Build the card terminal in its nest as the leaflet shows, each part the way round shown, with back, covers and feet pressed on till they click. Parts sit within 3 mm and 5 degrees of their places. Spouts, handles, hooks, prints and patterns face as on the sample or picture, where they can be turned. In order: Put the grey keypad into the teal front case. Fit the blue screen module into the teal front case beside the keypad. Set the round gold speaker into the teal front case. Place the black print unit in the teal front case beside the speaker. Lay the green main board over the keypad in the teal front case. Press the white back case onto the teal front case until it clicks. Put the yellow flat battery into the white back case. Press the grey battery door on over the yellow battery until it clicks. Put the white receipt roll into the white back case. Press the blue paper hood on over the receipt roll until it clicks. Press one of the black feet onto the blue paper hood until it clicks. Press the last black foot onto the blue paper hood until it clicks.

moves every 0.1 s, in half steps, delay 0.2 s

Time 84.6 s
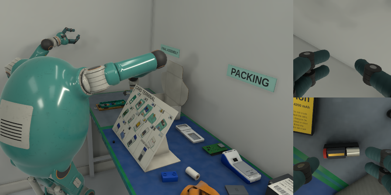C520 R492648594512599498532498595055t500463646i512536647m488536647e519553540 L379538669554477581441421517033t500526646i512476647m488475647e302609607

R500498500499464503500t500516495i500488497m500488497e501494494
R499498498499462503500t500504500i500495500m500495500
R499498498499462503500t500512497i500491498m500491498
R502500499499462503500t500497502i500500501m500500501
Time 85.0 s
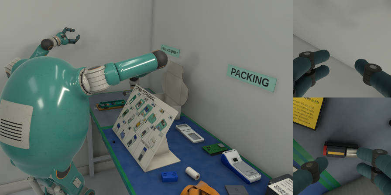C520 R492647595511599500512498599033t500475644i512525646m488526646e520552539 L379538669554477581441421517033t500526646i512476647m488475647e302609607

R503498501499462503500t500507498i500494499m500495499
R500498500499462503500t500495502i500503502m500503502
R500498500498462504500
R500500500498464504500m500503501
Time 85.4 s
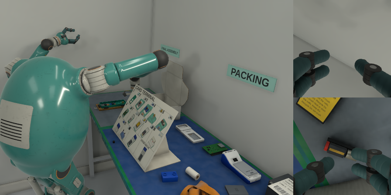C520 R493647594508600503483499599021t500481644i512519645m488520645e521552537 L379538669554477581441421517033t500526646i512476647m488475647e302609607

R500498500499464503500
R502498499499462503500
R502498499498462504500e501498497
R501498502497464502500
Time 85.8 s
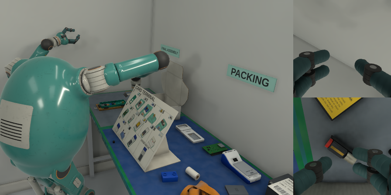C520 R492647594505600504456499590027t500478645i512522647m488522647e522553535 L379538669554477581441421517033t500526646i512476647m488475647e302609607

R501498502498462501500
R500498500498462501500
R499500498497462502500
R500498500497462502500
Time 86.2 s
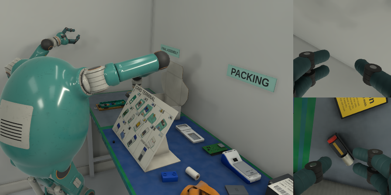C520 R493646595502600503433499574027t500477645i512522647m488522646e522553534 L379538669554477581441421517033t500526646i512476647m488475647e302609607

R501498502497462502500
R501500502498466501500e498498504
R500500500498468501500
R500500500498474501500
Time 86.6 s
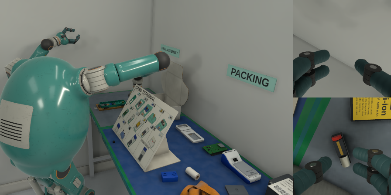C520 R493646594500600501415500552027t500477645i512522647m488522646e523554534 L379538669554477581441421517033t500526646i512476647m488475647e302609607

R502500499497480499500
R500500500499488498500
R500500500500496500500
hold
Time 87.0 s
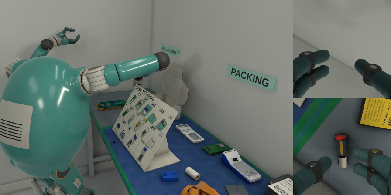C520 R493646594500600500406500534027t500477645i512522647m488522646e522554535 L379538669554477581441421517033t500526646i512476647m488475647e302609607

hold
R500514500
R500528500
R500534500500498500500
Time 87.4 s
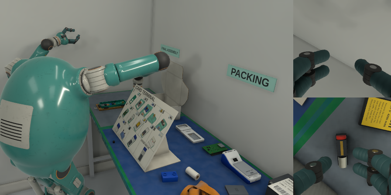C520 R493646594500600500405500532027t500477645i512522647m488522646e522554535 L379538669554477581441421517033t500526646i512476647m488475647e302609607

R500530500
R500524500
R500518500
R500510500
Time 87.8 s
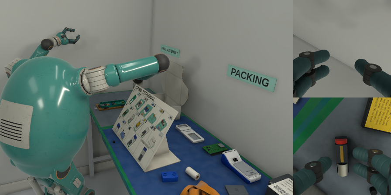C520 R493652594500600500405500532027t500477645i512522647m488522646e522557536 L379538669554477581441421517033t500526646i512476647m488475647e302609607

hold
hold
Rt500504500i500495500m500496500
Rt500505500i500494500m500495500
Ri500494500
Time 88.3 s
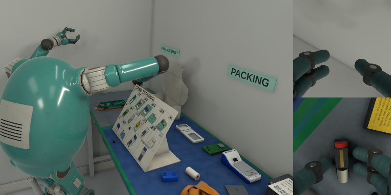C520 R493655594500600500405500532027t500478645i512522647m488522646e522558537 L379538669554477581441421517033t500526646i512476647m488475647e302609607

Rt500505500i500494500m500495500
Rt500505500i500494500m500495500
Rt500499500i500499499m500495500
Rt500502499i500497498m500499499
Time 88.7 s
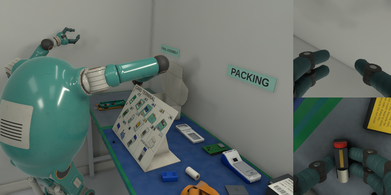C520 R493655594500600500405500532016t500483646i512515647m488516647e522558537 L379538669554477581441421517033t500526646i512476647m488475647e302609607

Rt500506497i500495497m500497498
Rt500508497m500497498
Ri500495499
Rm500496499
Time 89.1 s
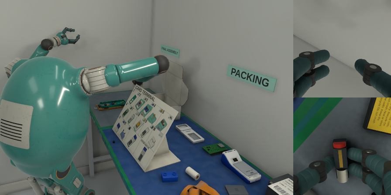C520 R493655594500600500405500532014t500483645i512514646m488515646e522558537 L379538669554477581441421517033t500526646i512476647m488475647e302609607

hold
hold
R500494500
R500488500
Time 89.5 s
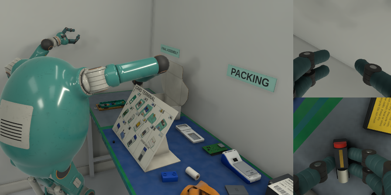C520 R493655594500600500405500532014t500484645i512515647m488515646e522558537 L379538669554477581441421517033t500526646i512476647m488475647e302609607

R500480500
R500476500500502500500e498482497
R498474501500512500500
R498474504500522500500
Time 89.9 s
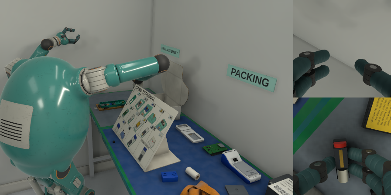C520 R493652594500600500405500532014t500484645i512514647m488515646e522557536 L379538669554477581441421517033t500526646i512476647m488475647e302609607

R494474509500530500500
R491472515500536500500
R485476521500538500500
R482482525500536500500
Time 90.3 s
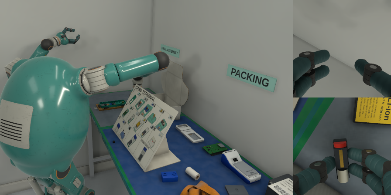C520 R492646596500600500412500548014t500484645i512514647m488515646e522554536 L379538669554477581441421517033t500526646i512476647m488475647e302609607

R481486526500536500500
R482490528500538500500e482490528
R480492529500538500500
R478492530500538500500
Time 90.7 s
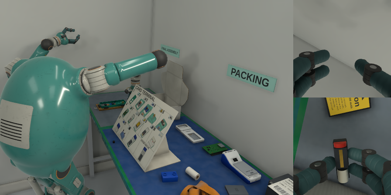C520 R488642601500600500429500571014t500484645i512514647m488515646e520553540 L379538669554477581441421517033t500526646i512476647m488475647e302609607

R477496528500536500500
R480496529500536500500
R479496527500538500500
R479496527502538499500
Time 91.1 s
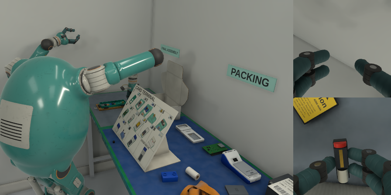C520 R483641607500600500451500587014t500484645i512514647m488515646e515552546 L379538669554477581441421517033t500526646i512476647m488475647e302609607

R478498530502536499500
R478498530500536500500
R480498529500538500500e476496526
R480498529500538500500e475496527
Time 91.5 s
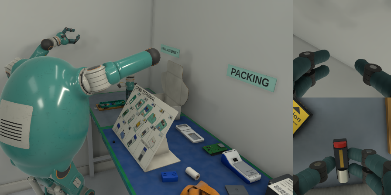C520 R479640613500600500478500597014t500484645i512514647m488515646e511552552 L379538669554477581441421517033t500526646i512476647m488475647e302609607

R478500530500538500500e475500527
R480500529500536500500
R480500529502536499500
R478498530502538499500
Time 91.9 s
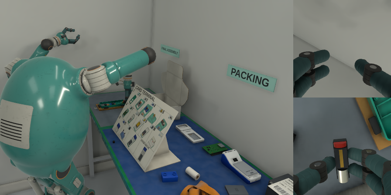C520 R474640619500600499506501600014t500484645i512514647m488515646e506552558 L379538669554477581441421517033t500526646i512476647m488475647e302609607

R477500528500538500500
R478500530500538500500
R480502529502536499500
R480502529502536499500e468502524
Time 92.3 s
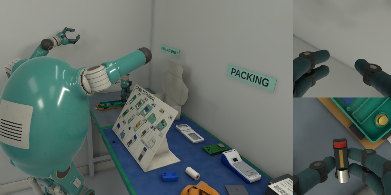C520 R470640626500600500534500594014t500484645i512514647m488515646e501553563 L379538669554477581441421517033t500526646i512476647m488475647e302609607

R479502527500538500500e467502523
R478502530501538502500e469506522
R479506527501536502500
R480506529502536499500
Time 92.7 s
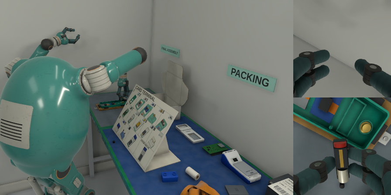C520 R465640632500600500559500581014t500484645i512514647m488515646e494554568 L379537668554477581441421517033t500526646i512476647m488475647e302609607

R480506529502538499500
R479508527500536500500
R481510523500534500500
R485514521500532500500
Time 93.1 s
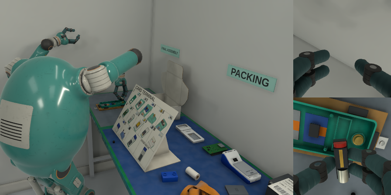C520 R461642638500600500579500562014t500484645i512514647m488515646e488557572 L379538669554477581441421517033t500526646i512476647m488475647e302609607

R491516512500526500500
R495516508502520499500
R499510503502512499500
hold
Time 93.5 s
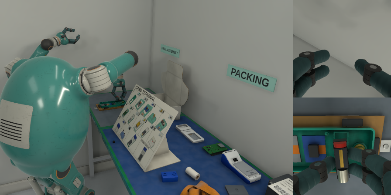C520 R458645642500600500590500543014t500484645i512514647m488515646e482561576 L379538669554477581441421517033t500526646i512476647m488475647e302609607

R500500500
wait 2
R500504500500502500500
R497510499500504500500
R497516499500504500500
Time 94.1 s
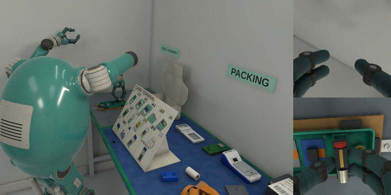C520 R458646642500600500592500540014t500484645i512514647m488515646e481561576 L379538669554477581441421517033t500526646i512476647m488475647e302609607

R500516500e495502503
R500514500
R500510500
R500508500
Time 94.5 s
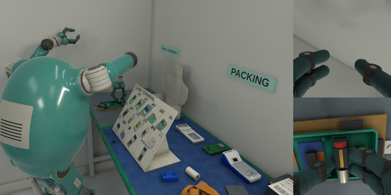C520 R458649642500600500593500538014t500484645i512514647m488515646e481563576 L379538669554477581441421517033t500526646i512476647m488475647e302609607

R500508500
hold
R500502500
hold
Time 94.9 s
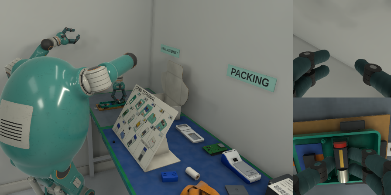C520 R457651642500600500593500538014t500484645i512514647m488515646e480564577 L379538669554477581441421517033t500526646i512476647m488475647e302609607

hold
Rt500504499i500496499
Rt500501500i500499500m500499500
Rt500499500i500501500m500501500
Rt500498500i500502500m500502500
Rm500502500
